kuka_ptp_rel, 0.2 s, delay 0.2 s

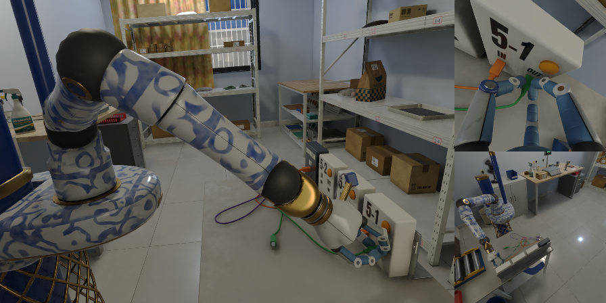R joints 58 63 43 94 -159 6 -161, 686 -227 852, 75 3 -67, 3 -100 -2, 7, tips 0 -18 145, 7 6 145, -2 7 142. Torso joints 539. Base. Camera 408 -656 1224, 2 95 -32, 100 -5 -8

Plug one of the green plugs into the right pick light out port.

PTP_REL {A1 0.11, A2 -0.04, A3 0.11, A4 0.27, A5 -0.05, A6 0.19, A7 0.00}
GRIP(0.2)
SET_thumb({thumb_x 0.0, thumb_y -25.1, thumb_z 14.0})
SET_index({index_x 28.1, index_y 19.0, index_z 25.0})
SET_middle({middle_x -21.0, middle_y 16.0, middle_z 21.0})
SET_base({forward -0.3, left 0.0, turn_left -0.05})
